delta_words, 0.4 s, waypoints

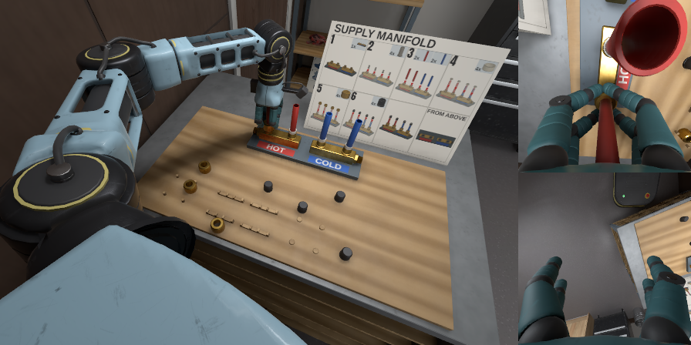R 503 200 -12, 0 100 0, -72 0 69, 112, tips 19 -66 131, 19 66 131, -19 66 131, -19 -66 131. L 26 475 533, 0 100 -1, -28 -1 -96, 0, tips 21 5 128, 19 -9 130, -19 -5 129, -19 11 130. Base. Head 44 53. Camera 561, 0 80 60, 100 0 0

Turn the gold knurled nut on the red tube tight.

R near 1t500500500i500500500m500500500r500500500 L up 20 near 1 tipaway 0 open 26t498517503i500488501m500483503r500511501 B500500500
